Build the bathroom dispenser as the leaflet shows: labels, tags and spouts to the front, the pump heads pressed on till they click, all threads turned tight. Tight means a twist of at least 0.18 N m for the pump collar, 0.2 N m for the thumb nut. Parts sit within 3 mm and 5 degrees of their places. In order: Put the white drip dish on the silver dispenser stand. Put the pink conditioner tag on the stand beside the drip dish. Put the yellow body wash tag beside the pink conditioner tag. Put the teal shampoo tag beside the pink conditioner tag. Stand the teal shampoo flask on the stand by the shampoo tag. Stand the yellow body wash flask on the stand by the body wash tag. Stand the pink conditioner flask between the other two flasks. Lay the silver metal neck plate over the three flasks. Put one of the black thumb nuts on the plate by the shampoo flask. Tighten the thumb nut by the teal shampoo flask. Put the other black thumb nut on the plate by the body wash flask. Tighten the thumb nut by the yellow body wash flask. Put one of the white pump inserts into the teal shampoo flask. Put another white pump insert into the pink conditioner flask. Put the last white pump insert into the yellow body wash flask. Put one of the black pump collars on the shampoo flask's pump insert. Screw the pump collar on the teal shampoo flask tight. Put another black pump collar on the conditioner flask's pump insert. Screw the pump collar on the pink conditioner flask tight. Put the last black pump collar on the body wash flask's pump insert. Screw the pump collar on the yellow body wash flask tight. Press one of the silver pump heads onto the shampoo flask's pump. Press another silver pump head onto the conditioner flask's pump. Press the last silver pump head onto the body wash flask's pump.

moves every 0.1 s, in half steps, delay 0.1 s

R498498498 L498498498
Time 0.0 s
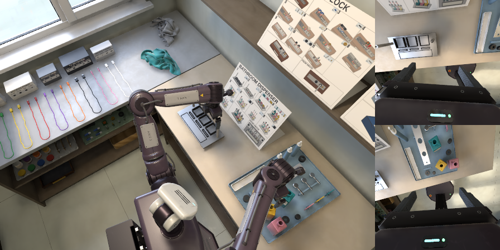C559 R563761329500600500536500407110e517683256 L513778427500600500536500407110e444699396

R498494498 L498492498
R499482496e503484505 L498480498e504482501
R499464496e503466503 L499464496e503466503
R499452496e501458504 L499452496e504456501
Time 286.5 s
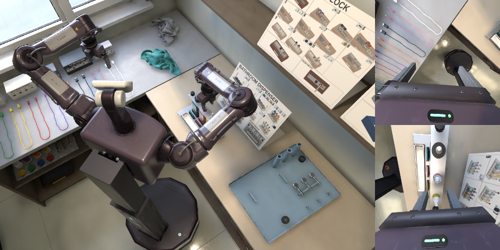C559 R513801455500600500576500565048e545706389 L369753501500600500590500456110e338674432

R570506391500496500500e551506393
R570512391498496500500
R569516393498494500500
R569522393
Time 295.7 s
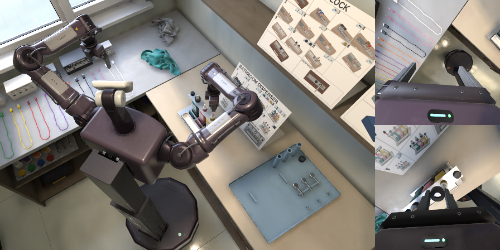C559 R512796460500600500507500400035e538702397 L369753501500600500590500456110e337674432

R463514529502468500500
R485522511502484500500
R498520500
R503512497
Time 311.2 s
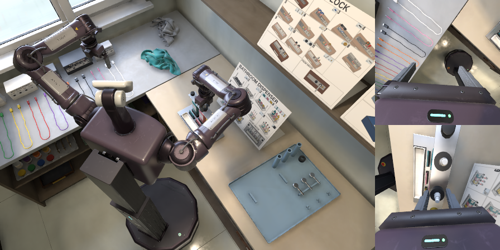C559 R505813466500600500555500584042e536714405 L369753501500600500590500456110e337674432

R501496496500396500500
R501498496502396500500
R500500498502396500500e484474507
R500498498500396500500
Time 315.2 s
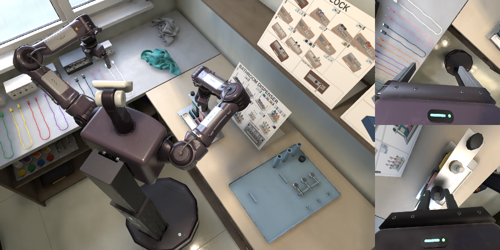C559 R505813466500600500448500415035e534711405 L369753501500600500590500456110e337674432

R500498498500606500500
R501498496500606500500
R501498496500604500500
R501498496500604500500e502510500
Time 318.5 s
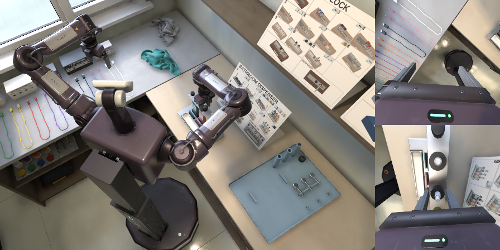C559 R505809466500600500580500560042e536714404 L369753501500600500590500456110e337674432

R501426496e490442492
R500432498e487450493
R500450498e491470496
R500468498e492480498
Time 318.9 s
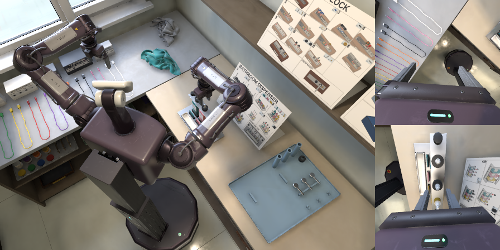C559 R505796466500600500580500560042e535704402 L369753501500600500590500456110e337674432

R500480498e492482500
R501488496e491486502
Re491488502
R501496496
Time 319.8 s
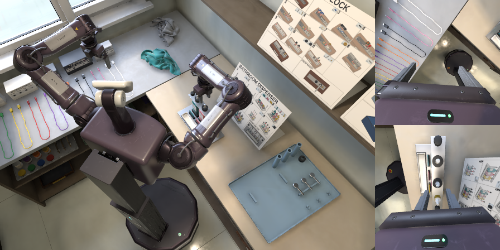C559 R505792467500600500580500561042e534700401 L369753501500600500590500456110e337674431

B495481534
B492473549
B490468559
B490465563
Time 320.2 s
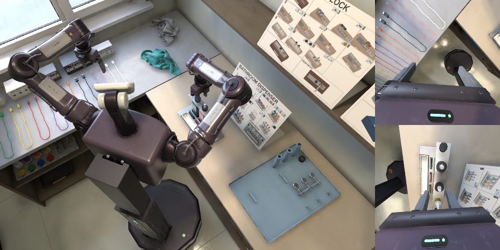C559 R499792469500600500572500570042e536700408 L360753487500600500594500467110e337674411

B491466561
R500502502 B492471554
B493478541
B496486525
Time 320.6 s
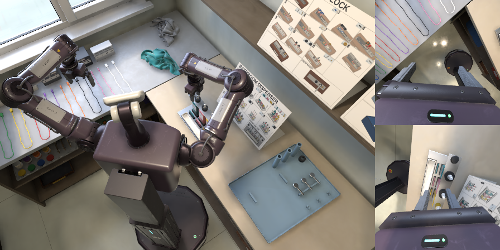C559 R491792471500600500558500581042e537700418 L351752464500600500599500484110e341674387

hold
hold
hold
hold
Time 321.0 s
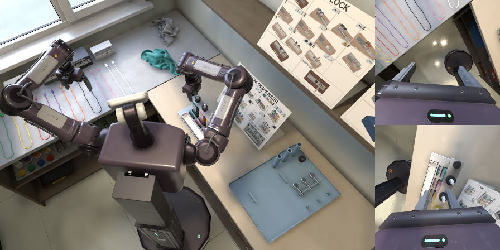C559 R489793472500600500556500583042e537700419 L349753461500600500599500487110e341674385

hold
hold
hold
hold
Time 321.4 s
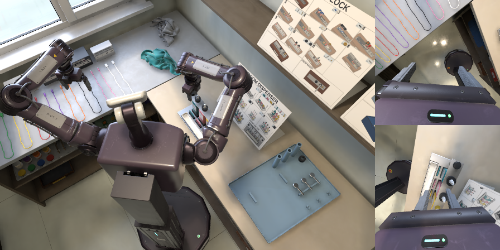C559 R489792471500600500556500583042e537700419 L349753461500600500599500487110e341674385

hold
hold
R508502483500506500500
R514510464500512500500
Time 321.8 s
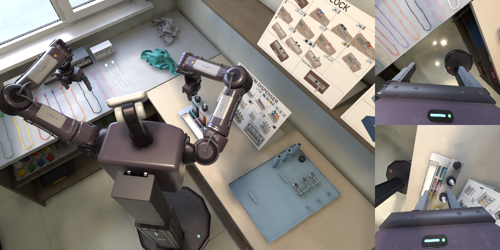C559 R489793471500600500557500582042e538700418 L349753461500600500599500487110e341674385

R527524436500522500500
R536538412500530500500
R542544397502536500500e569524458
R543548389500540500500e568526454
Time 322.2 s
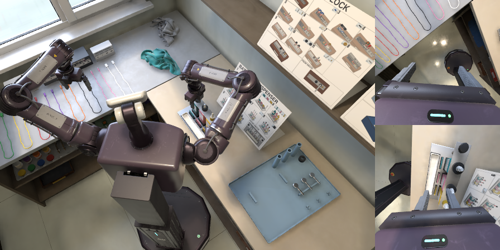C559 R495799456500600500571500570042e551704411 L349753461500600500599500487110e341674385

R547546390500542500500e567532447
R555544393500544500500e567536437
R569540403500548502500e570536417
R585534413498552502500
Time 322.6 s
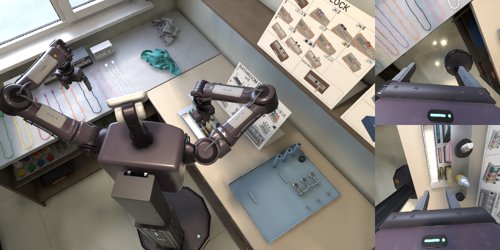C559 R506809432500600501591499542042e567712395 L349753461500600500599500487110e341674385

R601524424498556500500
R610516439500558500500
R617508454500560500500
R622500466498558500500
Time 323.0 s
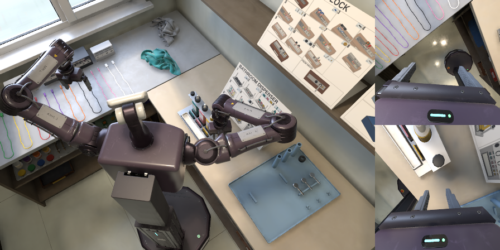C559 R529814416499600500600501500042e579724363 L349753461500600500599500487110e341674385

R626494477498558500500
R627494483500558498500e493528414 Le501500504
R629492484500558498500e492506437
R631490482498558498500e493494457
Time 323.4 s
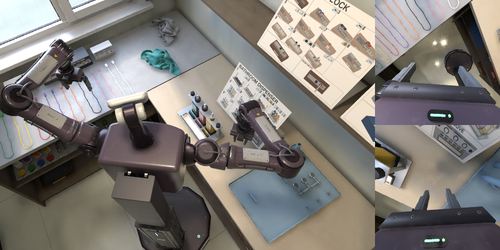C559 R556814411499600500590501456042e577731341 L349753461500600500599500487110e341674386

R628490486500556498500e494494472
R626490485500556500500e499492487
R626490485500558500500e502490500
R626492485500558498500e506484512
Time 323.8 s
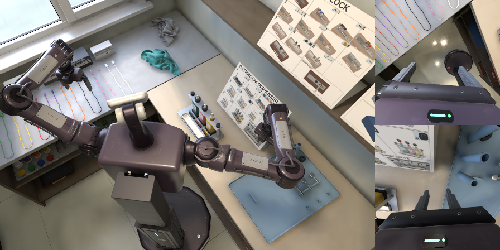C559 R585812407499600500562500421042e576730336 L349753461500600500599500487110e341674386

R626490485500556498500e507478524 Le499498504
R626490487500556498500
R624494487500558498500
R622502488500556498500
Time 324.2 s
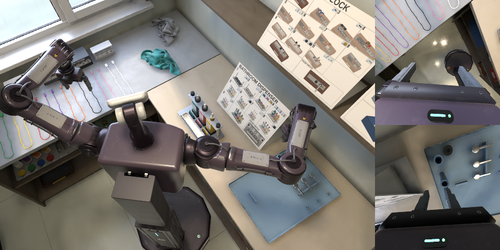C559 R614811403499600500521500402042e578727343 L349753461500600500599500487110e341674386

R609534490500548500500
R588566491500540498500
R554588496500524498500
R521594499500510498500
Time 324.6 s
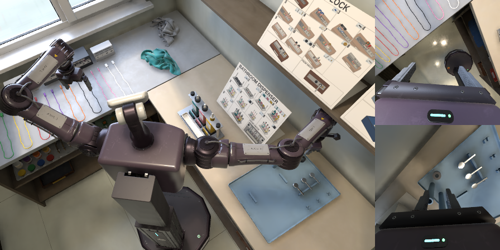C559 R636821400499600500486500401042e579731360 L350753461500600500599500487110e341674386

R502578500
R498554502
R496534501
R496522501
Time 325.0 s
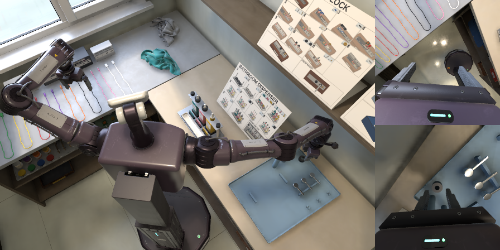C559 R637837400499600500484500401042e578737366 L350753461500600500599500487110e341674385

R498512500
R498504502
R498500500
hold
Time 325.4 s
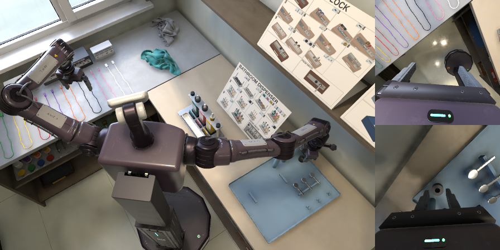C559 R637839400500600500484500401042e578738367 L350753461500600500599500487110e341674386

R497498497
hold
hold
hold
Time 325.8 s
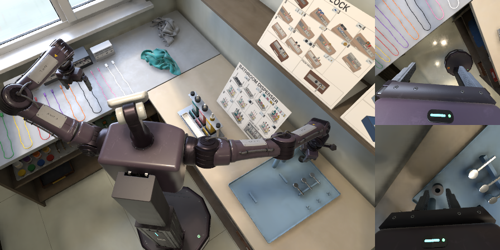C559 R637839400500600500484500401042e578738367 L350753461500600500599500487110e341674386

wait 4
R494496499
R492496500
hold
hold
R495510497
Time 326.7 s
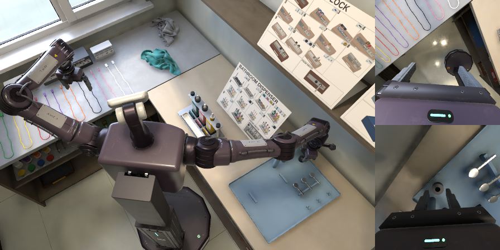C559 R637839400500600500484500401042e578737366 L350753461500600500599500487110e341674386

R492524498
R492528500
R494528499
R497520497500498498500
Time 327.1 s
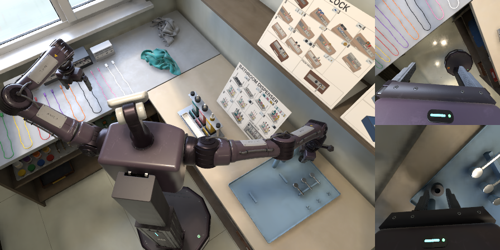C559 R635845400499600500484500401042e577740368 L350753461500600500599500487110e341674386

R497512497
R498506498
R498504500
hold
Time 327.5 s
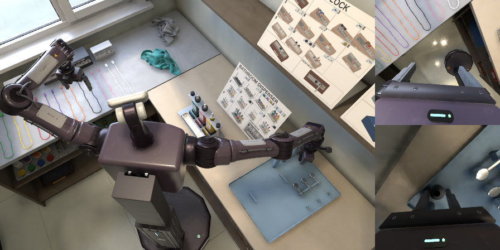C559 R635848400500600500485500401042e577742368 L350753461500600500599500487110e341674386

hold
R498498498500500500460
R498496498500500500460
R497496497500500500460
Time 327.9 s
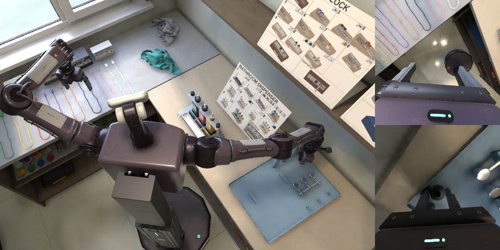C559 R636848400500600500485500401042e577742369 L350753461500600500599500487110e341674386

hold
R498498500500500500490
R498498500500500500490
R496498499500500500490
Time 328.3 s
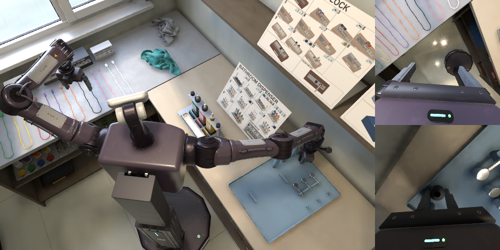C559 R636848400500600500485500401035e577742369 L350753461500600500599500487110e341674386

hold
R498498498
hold
hold
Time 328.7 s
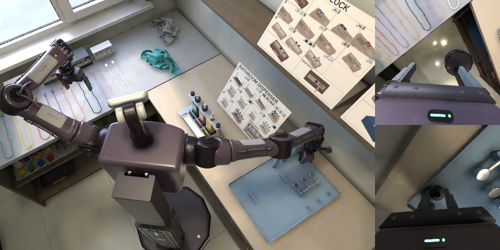C559 R636848400500600500485500401035e577742369 L350753461500600500599500487110e341674386

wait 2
R497482497
R497460497
R498426498
R496400499
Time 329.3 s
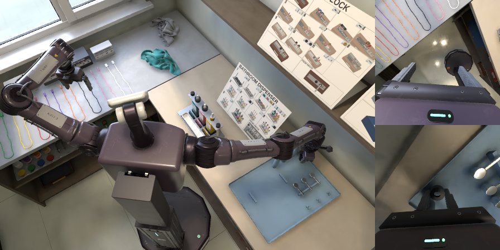C559 R635842400500600500485500401035e578737364 L350753461500600500599500487110e341674386

R494382499500494500500
R487380501500482500500
R469398509500454500500
R451422516500426498500
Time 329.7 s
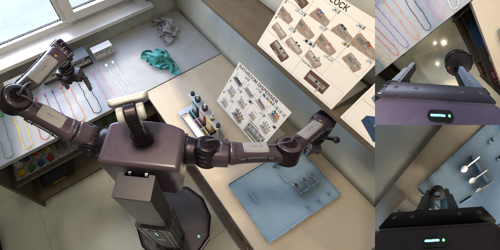C559 R634817401501600500496500400035e579729353 L350753461500600500599500487110e341674386

R444452520501412496500
R442478522501406496500
R442490522499406496500e500500480
R442492522499406496500e499502485
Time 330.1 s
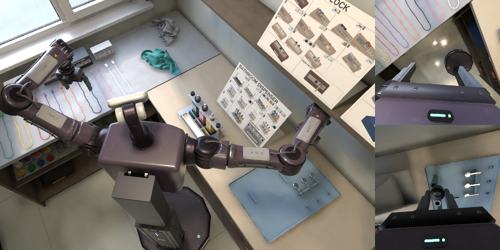C559 R622808406503600502561499421035e578727345 L350753461500600500599500487110e341674386

R442492520499406496500e498502489
R442490520497406495500
R440490519497406497500
R440492519497406497500
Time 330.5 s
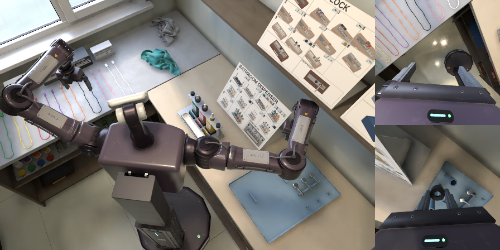C559 R609807411505600503598495482035e578727343 L350753461500600500599500487110e341674386

R442492522497404497500
R442490522497404497500
R442490520497406497500
R443492518495408497500e500496516
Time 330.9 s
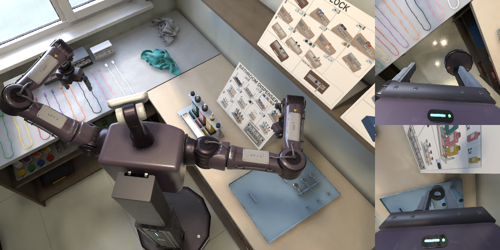C559 R596805416505600503585494553035e578726344 L350753461500600500599500487110e341674386

R447492517495416497500e502490519 Le499498504
R453494516496426499500e502490519
R458496513496434499500e502494519 Le499500504
R466494513498444500500e500494516 Le501502504
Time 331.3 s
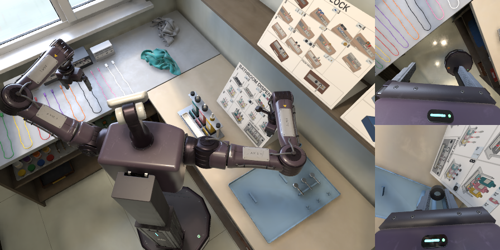C559 R585804421505600503537496593035e578724347 L349753461500600500599500487110e341674386

R470496508498450500500e501496515 Le501504504
R472494508498454500500e501498515 Le501504504
R472494508498456500500e501498515 Le502502502
R472494508498456500500e501500515 Le503500507
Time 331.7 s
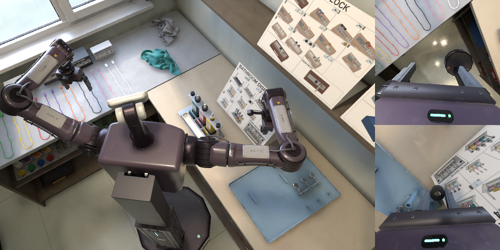C559 R579803423504600502499498600035e579722350 L349753461500600500599500487110e341675386

R472494508498454500500e501500515 Le502500509
R472496506498456500500e500488516 Le505494503
R472494508500452500500e494450519
R460492514500434500500e482398535
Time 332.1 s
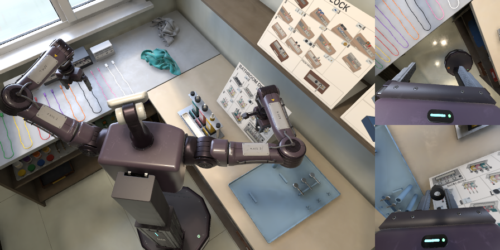C559 R573802426504600502464499593035e578717354 L349753461500600500599500487110e341674386

R447490517498414500500e475396550
R438490519496406499500
R438492519496406499500
R442490520498406500500e482470543
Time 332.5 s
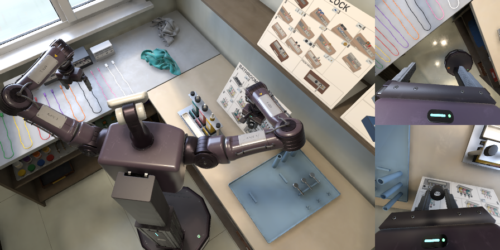C559 R561801430503600501415502552035e573699365 L349753461500600500599500487110e341674386

R444490520498406502500e480472543
R445492518498406502500e473466547
R443492518498404500500e469464548
R442490520498404500500e467466548
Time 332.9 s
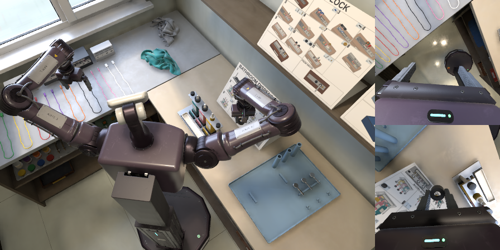C559 R548799435502600501402502481035e568692374 L349753461500600500599500487110e341674385

R442490520498406502500
R444490520498406502500
R444492520500406500500e474488543
R444492520500406500500e487506540
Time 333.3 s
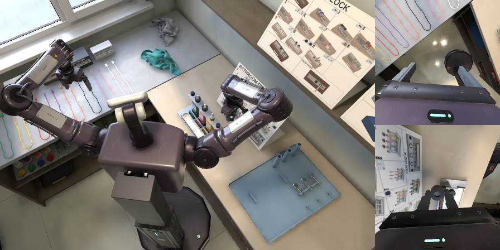C559 R536797441502600501441502419035e561686384 L349753461500600500599500487110e341674385

R444492520500406502500e487512538
R445492518498406502500e487516540
R445490518498406502500e485516542
R449492517500412502500e479508538
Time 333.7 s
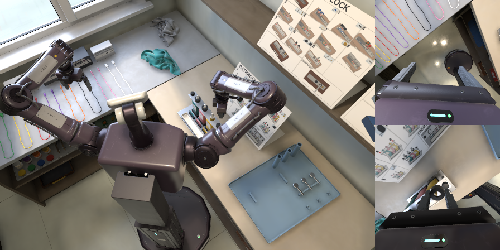C559 R523796446501600500510500400035e558689392 L349753461500600500599500487110e341674385

R456496515500424500500e472496535
R469508509500446500500e475496531
R483520504500468502500e482504525
R493522503502486502500e492510517
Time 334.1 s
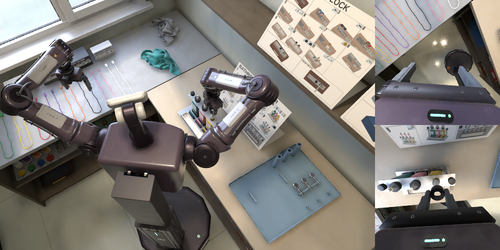C559 R514797449500600500557500418035e554689398 L349753461500600500599500487110e341674385

R500518498
hold
hold
hold
